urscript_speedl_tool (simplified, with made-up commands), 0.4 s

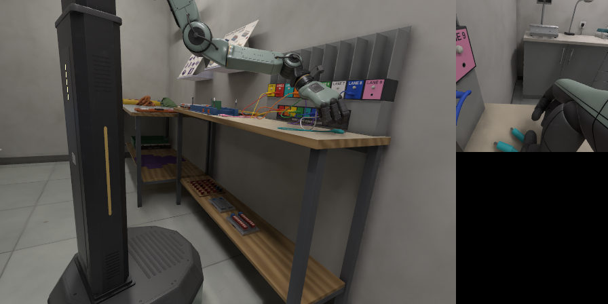R 370 53 749, 49 87 10, 19 0 -98, 10, tips 22 36 129, 23 77 131, 8 52 90, -14 48 79. Base. Camera 934, 2 23 97, 100 -7 0

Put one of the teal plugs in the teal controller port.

speedl(in_tool([0.007, -0.018, 0.019, 0.02, 0.00, -0.03]), a=5)
rq_move(242)
set_thumb([0.001, 0.008, -0.002])
set_index([0.001, -0.009, -0.003])
set_middle([0.000, 0.000, 0.000])
set_ring([0.000, 0.000, 0.000])
set_base([0.000, 0.000, 0.000])
